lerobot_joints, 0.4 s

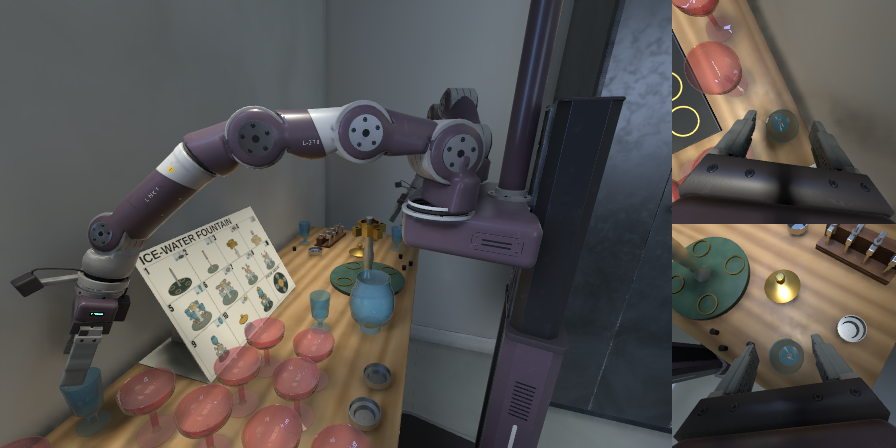R joints 63 46 43 68 43 48 30, 324 -454 128, 33 45 -83, 79 -62 -2, 74. L joints 38 79 2 50 -24 29 -132, 533 609 138, 18 39 -90, 92 -40 0, 74. Torso joints 848. Base. Camera -31 761 507, 45 -84 -30, -88 -48 1
{"right_j1.pos": 62.9, "right_j2.pos": 46.2, "right_j3.pos": 42.6, "right_j4.pos": 68.4, "right_j5.pos": 42.6, "right_j6.pos": 48.1, "right_j7.pos": 29.6, "right_grip.pos": 79, "left_j1.pos": 37.7, "left_j2.pos": 79.1, "left_j3.pos": 2.0, "left_j4.pos": 49.6, "left_j5.pos": -24.4, "left_j6.pos": 28.8, "left_j7.pos": -132.0, "left_grip.pos": 79, "t1.pos": 848.1, "forward.pos": 0.0, "left.pos": 0.0, "turn_left.pos": 0.0}

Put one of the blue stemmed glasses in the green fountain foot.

{"right_j1.pos": 63.0, "right_j2.pos": 52.7, "right_j3.pos": 42.4, "right_j4.pos": 63.9, "right_j5.pos": 43.9, "right_j6.pos": 46.8, "right_j7.pos": 27.9, "right_grip.pos": 79, "left_j1.pos": 37.7, "left_j2.pos": 79.1, "left_j3.pos": 2.0, "left_j4.pos": 49.6, "left_j5.pos": -24.4, "left_j6.pos": 28.8, "left_j7.pos": -132.0, "left_grip.pos": 79, "t1.pos": 848.1, "forward.pos": 0.0, "left.pos": 0.1, "turn_left.pos": 0.0}
